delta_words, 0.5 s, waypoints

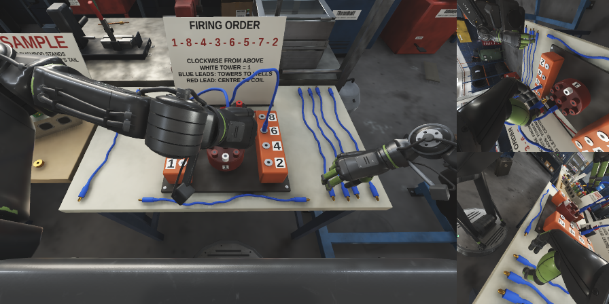R 319 518 217, 0 100 0, -100 0 0, 40, tips 15 19 124, 24 74 125, 6 74 125, -10 40 66, -21 39 59. L 0 346 280, -18 67 72, -97 -26 0, 8, tips 16 -35 124, 22 -58 125, 6 -57 125, -10 -43 56, -22 -42 51. Base. Head 0 57. Camera 1428, 0 84 54, 100 0 0

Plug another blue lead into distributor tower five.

R right 1 tipaway 0t500500500i500501500m500500500r500500500l500500500 L right 18 down 8 away 37 tipaway 21 ccw 5 tipright 4 close 8t503456474i498523488m499525484r500501500l500500500 B500500500
